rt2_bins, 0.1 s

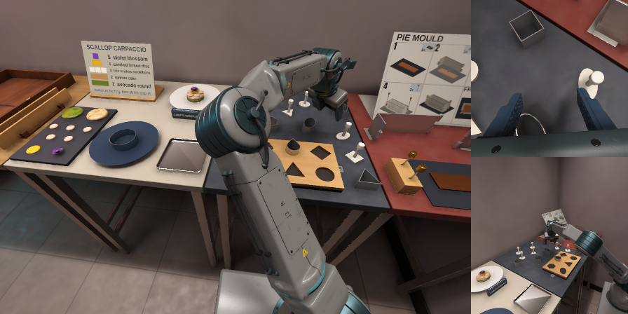R 636 -87 79, 35 -41 -84, -76 -65 0, 67. Base. Camera 3 159 485, 68 8 -72, 12 -99 0

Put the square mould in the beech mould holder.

0 139 119 128 128 128 142 100 128 128 128
